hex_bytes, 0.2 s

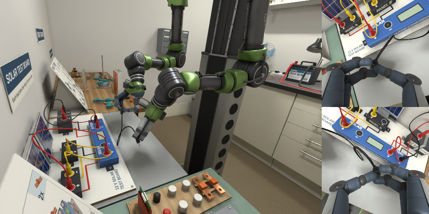R -146 305 669, -43 85 -30, -84 -26 47, 0, tips 0 -6 128, 12 14 131, -12 1 128. L -59 331 509, -46 84 -27, 1 31 95, 0, tips 0 6 128, 12 -14 131, -12 -1 127. Base. Camera 421, 3 37 93, 100 -8 0

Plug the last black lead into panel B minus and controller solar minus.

9637BC8968569849CCFFF80080D7FE8007F47FA8008008008A38C27DE7BC97C5DEFF88007F27F880080C7F3800800800800800800
